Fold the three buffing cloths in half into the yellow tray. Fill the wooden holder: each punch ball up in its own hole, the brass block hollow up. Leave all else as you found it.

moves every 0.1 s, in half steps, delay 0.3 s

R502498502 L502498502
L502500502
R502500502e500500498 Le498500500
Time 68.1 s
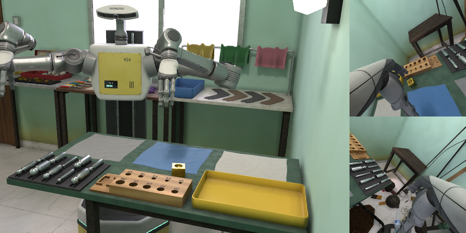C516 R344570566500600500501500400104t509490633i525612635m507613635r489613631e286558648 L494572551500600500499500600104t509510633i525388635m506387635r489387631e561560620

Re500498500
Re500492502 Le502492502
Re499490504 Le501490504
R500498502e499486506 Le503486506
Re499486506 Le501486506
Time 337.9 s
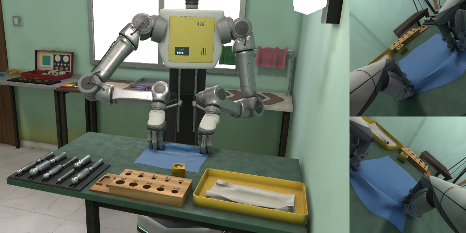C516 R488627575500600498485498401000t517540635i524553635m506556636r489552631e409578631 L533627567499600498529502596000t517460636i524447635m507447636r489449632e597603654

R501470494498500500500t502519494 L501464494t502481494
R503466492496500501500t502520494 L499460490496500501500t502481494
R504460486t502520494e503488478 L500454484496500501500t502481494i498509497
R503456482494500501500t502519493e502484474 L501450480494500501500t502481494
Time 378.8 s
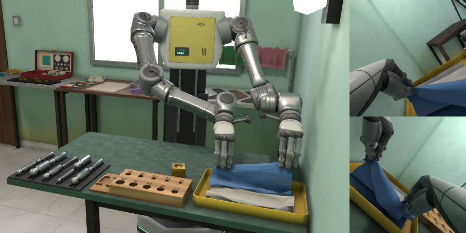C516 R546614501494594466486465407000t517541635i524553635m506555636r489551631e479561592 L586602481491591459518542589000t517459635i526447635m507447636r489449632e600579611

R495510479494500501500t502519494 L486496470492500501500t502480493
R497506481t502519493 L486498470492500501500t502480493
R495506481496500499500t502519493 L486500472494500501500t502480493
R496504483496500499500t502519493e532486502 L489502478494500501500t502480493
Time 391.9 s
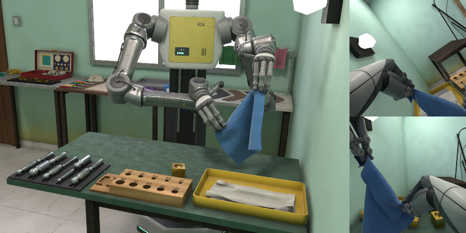C516 R545589532550568446460463416000t517540635i524553635m506554636r489551631e445573601 L572553525489587451518550585000t517459635i526447635m507447636r489449632e603588623

Rt502520493 Lt502480493
Rt502520493 Lt502480493
Rt502520493 Lt502480493
Rt502520493 Lt502480493
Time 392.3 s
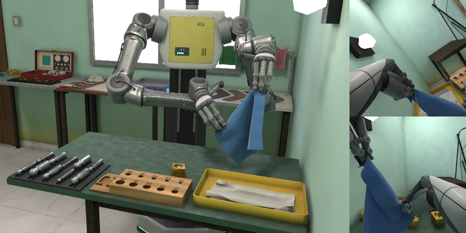C516 R545589532550568446460463416000t517540635i524553635m506554636r489551631e445573601 L572553525489587451518550585000t517459635i526447635m507447636r489449632e603588623

Rt502520493 Lt502480493
Rt502520493 Lt502480493
Rt502520493 Lt502480493
Rt502520493 Lt502480493
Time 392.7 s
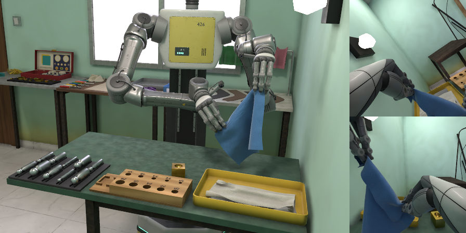C516 R545589532550568446460463416000t517540635i524553635m506554636r489551631e445573601 L572553525489587451518550585000t517459635i526447635m507447636r489449632e603588623

Rt502519494m500494497 Lt502480493
R502502500t501509497i500500499m501503499r500508501 Lt502480493
R506506501t498492499i501516501m501517500r500518501 Lt502480493
R508508501t497481499i501523501m500522500r500522500 Lt502480493
R506508501t496478499i500525499m499517499r500522499 Lt502480493
R504508501t498486499i499515499m499512499r500513499e506498499 Lt502480493
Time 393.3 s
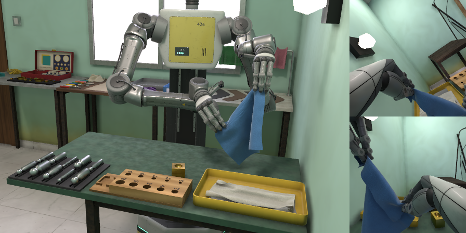C516 R545589532550568446460463416000t517541635i525554636m506555636r489553632e445573601 L572553525489587451518550585000t517459635i526447635m507447636r489449632e603588623

R502508502t499495500r500507500e504498499 L498496502t502480493
R499508506i500501500e502500500 Lt502480493
R495508509r500501500 Lt502480493
R490508513 Lt502480493
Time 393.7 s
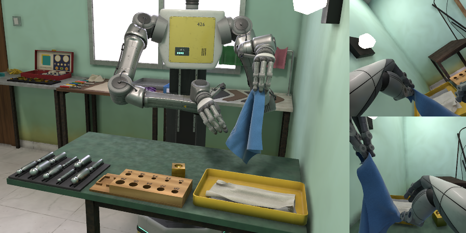C516 R546591532550568446460463416037t514523634i525577636m506575635r489577632e447573602 L572553525489587451518550585000t517459635i526447635m507447636r489449632e603588623

R485508518 Lt502480493
R481508524 Lt502480493
R478508527 Lt502480493
R478506525 Lt502480493
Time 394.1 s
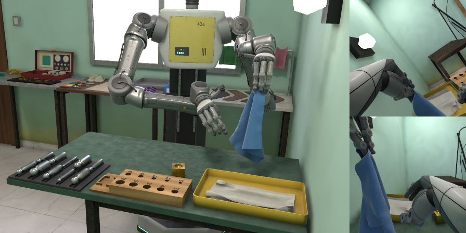C516 R546593533550568446460463416043t514521634i525580635m506580635r489581631e446574603 L572553525489587451518550585000t517459635i526447635m507447636r489449632e603588623

R481506524e481504509 Lt502480493
R485504518e487500504 Lt502480493
R490502513 Lt502480493
Lt502480493
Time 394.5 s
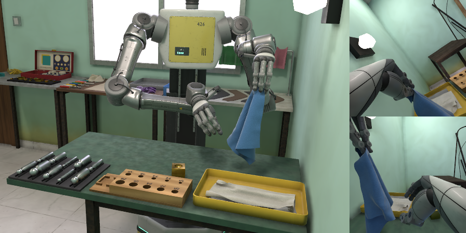C516 R542595538550568446460463416043t514521634i525580635m506580635r489581631e442576606 L572553525489587451518550585000t517459635i526447635m507447636r489449632e603588623

Lt502480493
Lt502480493
Lt502480493
Lt502480493
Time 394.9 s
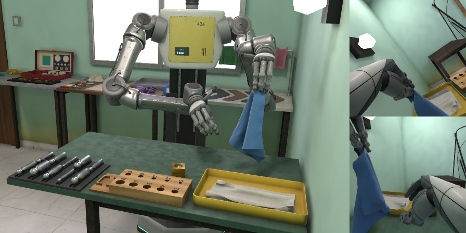C516 R540596540550568446460463416043t514521634i525580635m506580635r489581631e439576607 L572553525489587451518550585000t517459635i526447635m507447636r489449632e603588623

Lt502480493
Lt502480493
Lt502480493
Lt502480493
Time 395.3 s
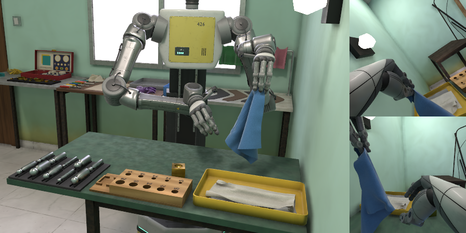C516 R540596540550568446460463416043t514521634i525580635m506580635r489581631e439576607 L572553525489587451518550585000t517459635i526447635m507447636r489449632e603588623

Lt502480493
Lt502480493
Lt502480493
Lt502480493
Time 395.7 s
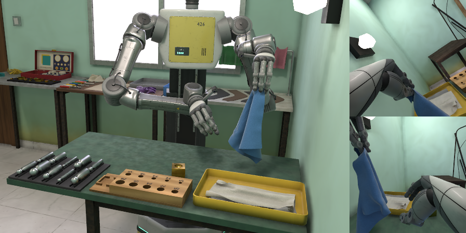C516 R540596540550568446460463416043t514521634i525580635m506580635r489581631e439576607 L572553525489587451518550585000t517459635i526447635m507447636r489449632e603588623

Lt502480493
Lt502480493
Lt502480493
Lt502480493
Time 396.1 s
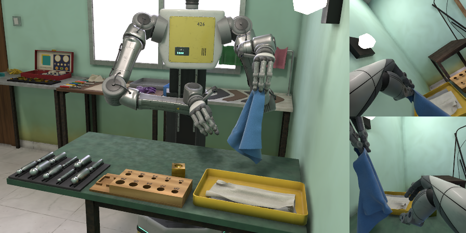C516 R540596540550568446460463416043t514521634i525580635m506580635r489581631e439576607 L572553525489587451518550585000t517459635i526447635m507447636r489449632e603588623

Lt502480493
Lt502480493
Lt502480493
Lt502480493
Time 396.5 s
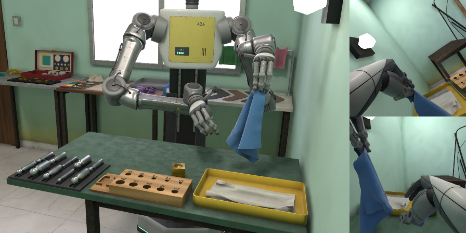C516 R540596540550568446460463416043t514521634i525580635m506580635r489581631e439576607 L572553525489587451518550585000t517459635i526447635m507447636r489449632e603588623

Lt502480493
Lt502480493
Lt502480493
Lt502480493
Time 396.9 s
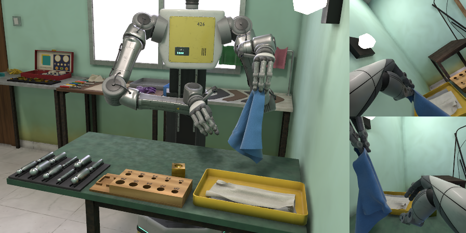C516 R540596540550568446460463416043t514521634i525580635m506580635r489581631e439576607 L572553525489587451518550585000t517459635i526447635m507447636r489449632e603588623

Lt502480493
Lt502480493
Lt502480493
Lt502480493
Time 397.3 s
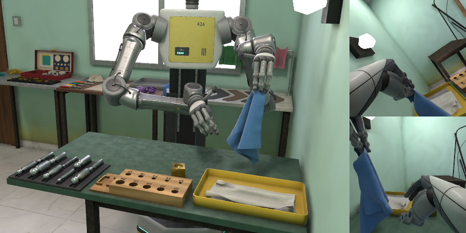C516 R540596540550568446460463416043t514521634i525580635m506580635r489581631e439576607 L572553525489587451518550585000t517459635i526447635m507447636r489449632e603588623

Lt502480493
Lt502480493
Lt502480493
Lt502480493
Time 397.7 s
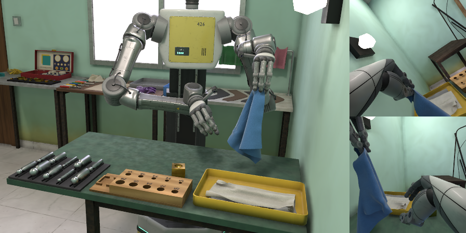C516 R540596540550568446460463416043t514521634i525580635m506580635r489581631e439576607 L572553525489587451518550585000t517459635i526447635m507447636r489449632e603588623

Lt502480493
Lt502480493
Lt502480493
Lt502480493
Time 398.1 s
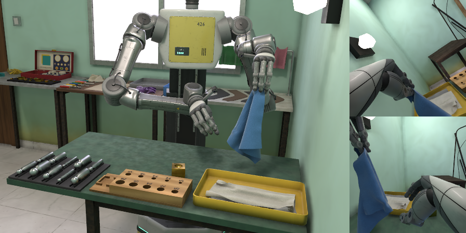C516 R540596540550568446460463416043t514521634i525580635m506580635r489581631e439576607 L572553525489587451518550585000t517459635i526447635m507447636r489449632e603588623

Lt502480493
Lt502480493
Lt502480493
Lt502480493
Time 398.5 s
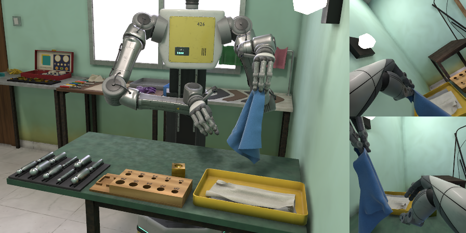C516 R540596540550568446460463416043t514521634i525580635m506580635r489581631e439576607 L572553525489587451518550585000t517459635i526447635m507447636r489449632e603588623

Lt502480493
Lt502480493
Lt502480493
Lt502480493
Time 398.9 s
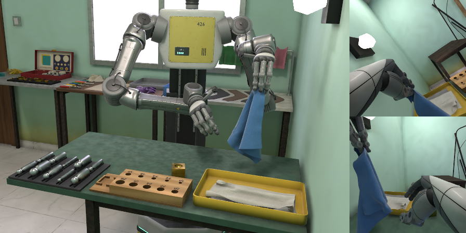C516 R540596540550568446460463416043t514521634i525580635m506580635r489581631e439576607 L572553525489587451518550585000t517459635i526447635m507447636r489449632e603588623

Lt502480493
Lt502480493
R504496501503500496500 Lt502480493
R510490497505496491500 Lt502480493
R521486493508492483500 Lt502480493
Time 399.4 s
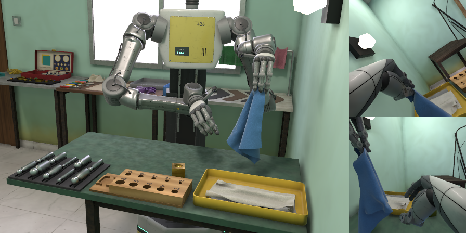C516 R540596540550568446460463416043t514521634i525580635m506580635r489581631e439576607 L572553525489587451518550585000t517459635i526447635m507447636r489449632e603588623

R530484490509490479500 Lt502480493
R540488487511488477500e512494490 Lt502480493
R549492485512488475500e518494488 Lt502480493
R551496483509490479500e528498490 Lt502480493
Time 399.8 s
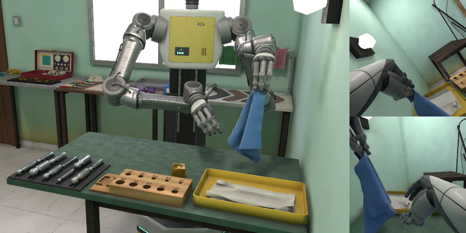C516 R543594539557566451460470413043t514521634i525580635m506580635r489581631e440576607 L572553525489587451518550585000t517459635i526447635m507447636r489449632e603588623

R551502485506492483500e533504495 Lt502480493
R542506490502494488500e531506498 Lt502480493
R529506494501496492500e524504499 Lt502480493
R514502498501498496500e514502500 Lt502480493
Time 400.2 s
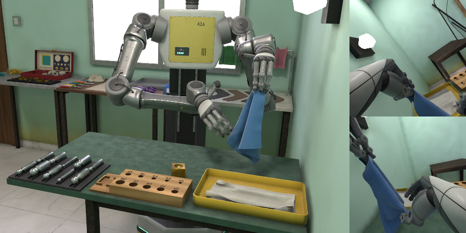C516 R554593536570559461464482409043t514521634i525580635m506580635r489581631e443576605 L572553524489587451518550585000t517459635i526447635m507447636r489449632e603588623

Re506500499 Lt502480493
Lt502480493
Lt502480493
Rt500502499i500499500r500499500 Lt502480493
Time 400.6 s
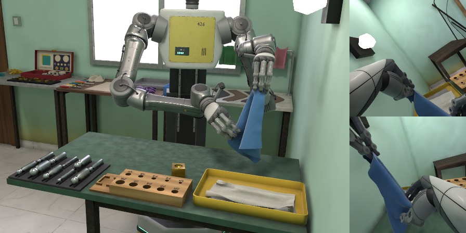C516 R559594535574556463465485407043t514521634i525580635m506580635r489581631e448577604 L572553525489587451518550585000t517459635i526447635m507447636r489449632e603588623

Rt501506500i500496500m500496500r500495500 Lt502480493
Ri500495500 Lt502480493
Rm500496500r500495500 Lt502480493
Rt501504500i500496500m500496500r500495500 Lt502480493
Rt501504500i500496500m500496500r500495500 Lt502480493
Rt501505500i500496500m500496500r500495500 Lt502480493
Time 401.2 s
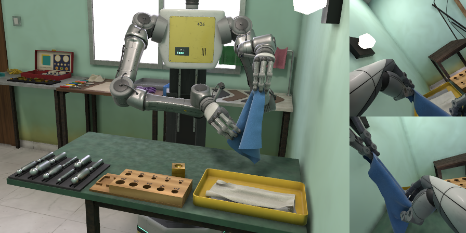C516 R559594535574556463465485407034t515526634i525576635m506577635r489576631e448577604 L572553525489587451518550585000t517459635i526447635m507447636r489449632e603588623

Rt501504500i500496500m501496500r500495500 Lt502480493
Rt501504500i500495500m501496500r500495500 Lt502480493
Rt501504500m500496500r500495500 Lt502480493
Rt501504500i500495500m500496500r500495500 Lt502480493
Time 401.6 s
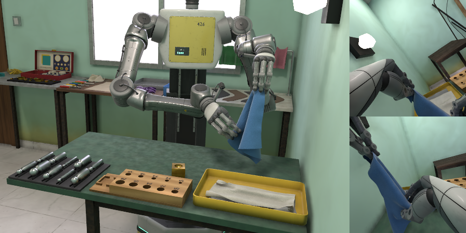C516 R559594535574556463465485407025t515531634i525572635m506572635r489570631e448577604 L572553525489587451518550585000t517459635i526447635m507447636r489449632e603588623

Rt501504500i500495500m500496500r500495500 Lt502480493
Rt501504500i500495500m500496500r500495500 Lt502480493
Rt501504500i500495500m500496500r500495500 Lt502480493
Rt501504500i500495500m500496500r500495500 Lt502480493
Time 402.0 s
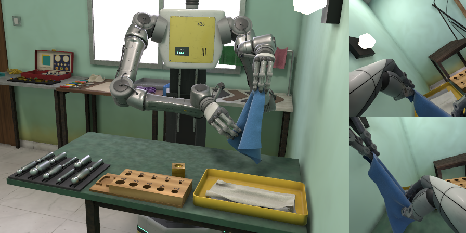C516 R559594535574556463465485407015t516535634i525566635m507567635r489564631e448577604 L572553525489587451518550585000t517459635i526447635m507447636r489449632e603588623

Rt501504500i500495500m500495500r500495500 Lt502480493
Rt501504500i500495500m500495500r500494500 Lt502480493
Rt501504500i500495500m500495500r500494500 Lt502480493
Rt501504500i500494499m500495500 Lt502480493
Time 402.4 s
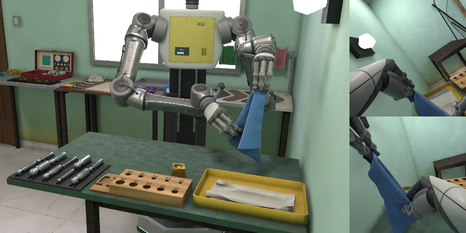C516 R559594535574556463465485407005t517540634i525560636m507562635r489558632e448577604 L572553525489587451518550585000t517459635i526447635m507447636r489449632e603588623

Rt501505500i500494499m500495500 Lt502480493
Rt501507500m500494500 Lt502480493
Rt501504499i499497499m500499499 Lt502480493
Rt502512496i498493498m499496498 Lt502480493
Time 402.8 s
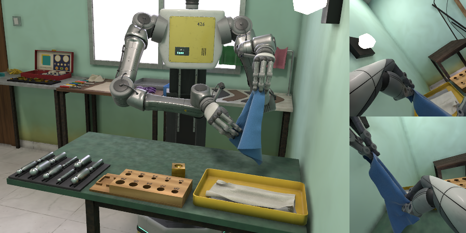C516 R559594535574556463465485407000t517542635i526556636m507557636r489552632e448577604 L572553525489587451518550585000t517459635i526447635m507447636r489449632e603588623

Rt502518494i497489496m499493497 Lt502480493
Rt503521493i496488495m499492497 Lt502480493
Rt503521493 Lt502480493
Rt503521493 Lt502480493
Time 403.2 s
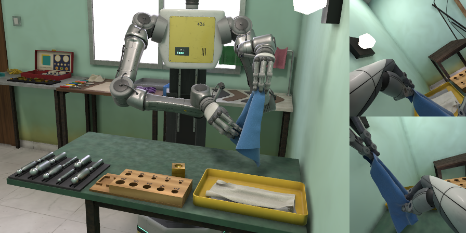C516 R559594535574556463465485407000t517542636i526555636m506556636r489551632e448577604 L572553525489587451518550585000t517459635i526447635m507447636r489449632e603588623

Rt502520493 Lt502480493
Rt502520493 Lt502480493
Rt502520493 Lt502480493
Rt502520493 Lt502480493
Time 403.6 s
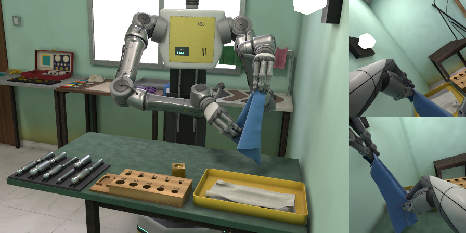C516 R559594535574556463465485407000t517544636i525556636m506555636r489551632e448577604 L572553525489587451518550585000t517459635i526447635m507447636r489449632e603588623

Rt502520493 Lt502480493
Rt502520493 Lt502480493
Rt502520493 Lt502480493
Rt502520493 Lt502480493
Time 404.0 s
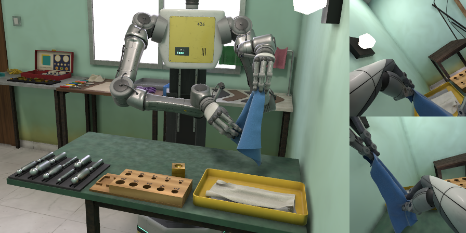C516 R559594535574556463465485407000t517544636i525556636m506555636r489551632e448577604 L572553525489587451518550585000t517459635i526447635m507447636r489449632e603588623

Rt502520493 Lt502480493
Rt502519493 Lt502480493
Rt502519493 Lt502480493
Rt502520493 Lt502480493
Rt502520493 Lt502480493
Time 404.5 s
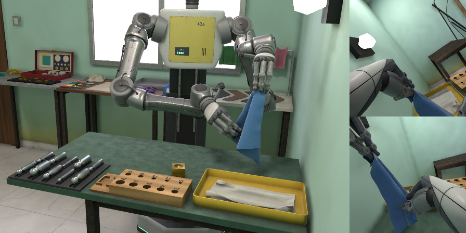C516 R559594535574556463465485407000t517544636i525556636m506555636r489551632e448577604 L572553525489587451518550585000t517459635i526447635m507447636r489449632e603588623

Rt502520493 Lt502480493
Rt502520493 Lt502480493
Rt502520493 Lt502480493
Rt502520493 Lt502480493
Rt502520493 Lt502480493
Rt502520493 Lt502480493
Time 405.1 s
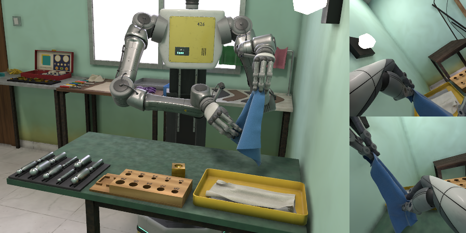C516 R559594535574556463465485407000t517544636i525556636m506555636r489551632e448577604 L572553525489587451518550585000t517459635i526447635m507447636r489449632e603588623

Rt502519493 Lt502480493
Rt502519493 Lt502480493
Rt502520493 Lt502480493
Rt502520493 Lt502480493
Rt502520493 Lt502480493
Rt502520493 Lt502480493
Rt502520493 Lt502480493
Rt502520493 Lt502480493
Rt502520493 Lt502480493
Rt502520493 Lt502480493
Rt502519493 Lt502480493
Rt502519493 Lt502480493
Rt502520493 Lt502480493
Rt502520493 Lt502480493
Rt502520493 Lt502480493
Rt502520493 Lt502480493
Rt502520493 Lt502480493
Rt502520493 Lt502480493
Rt502520493 Lt502480493
Rt502519493 Lt502480493
Rt502519493 Lt502480493
Rt502520493 Lt502480493
Rt502520493 Lt502480493
Rt502520493 Lt502480493
Rt502520493 Lt502480493
Rt502520493 Lt502480493
Rt502520493 Lt502480493
Rt502520493 Lt502480493
Rt502519493 Lt502480493
Rt502519493 Lt502480493
Rt502520493 Lt502480493
R493498507499500504500t502520493 L497502506t502480493
R484496512499498508500t502520493 L496506512502500498500t502480493
R475492519498496516500t502520493 L496510518504500499500t502480493
R466490524497496520500t502520493 L495512523506502499500t502480493
R460490529498496528500t502520493e464468481 L492518527508502497500t502480493
R455488534500494532500t502519493e461460476 L492522531510502497500t502480493
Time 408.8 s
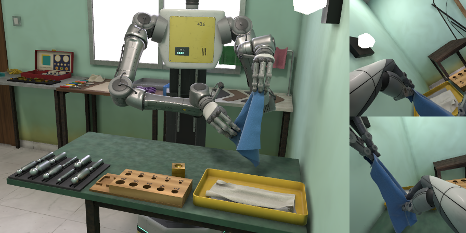C516 R557594536572559463466483407000t517544636i525556636m506555636r489551632e447576604 L571554526490587452518549585000t517459635i526447635m507447636r489449632e603589624

R455486536499492536500t502519493e463456475 L493526533510502497500t502480493
R455486536501492536500t502520493e469458477 L493528535510504497500t502480493
R459488537503492537500t502520493e477456475 L495528534512504498500t502480493
R465486535505492537500t502519493 L495528534512504498500t502480493
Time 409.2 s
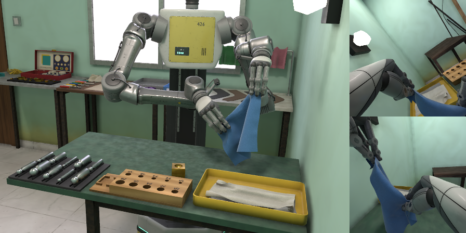C516 R548593542561571465474476406000t517544636i525556636m506555636r489551632e440571601 L570559531490590457520544588000t517459635i526447635m507447636r489449632e603590626

R467488534507490537500t502519493 L498530532512502498500t502480493
R469488534509490538500t502519493 L498528532513504496500t502480493
R473488533509490538500t502519493 L498528530513504496500t502480493
R477488533509492538500t502519493e510454469 L498528530512504498500t502480493
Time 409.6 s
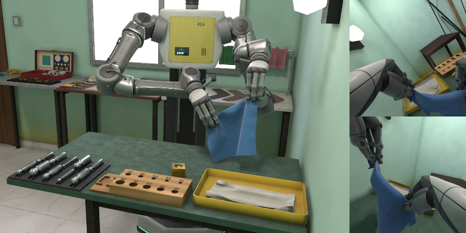C516 R540591549543585469485473405000t517544636i525556636m506555636r489551632e434563597 L569565538491593465523536590000t517459635i526447635m507447636r489449632e604592630

R480488529507492535500t502519493e510456471 L500528528510504497500t502480493
R484490528508492531500t502519493e516460474 L500524526510504497500t502480493
R488490525508492527500t502519493 L501522522508502497500t502480493
R491492519507494523500t502519493 L499516518508502497500t502480493
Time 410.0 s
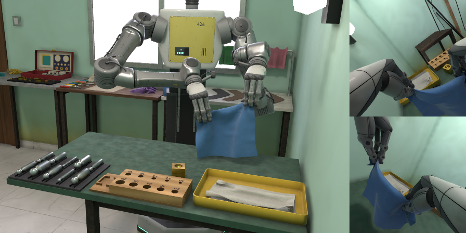C516 R533590556522595476498476403000t517544636i525556636m506555636r489551632e434555592 L569572544492596473526528592000t517459635i526447635m507447636r489449632e605594634

R494494515506496517500t502519493 L500512514t502480493
R497496510504496513500t502519493 L501508510504502499500t502481493
R499496506t502519493 Lt502481493
Rt502519493 Lt502480493
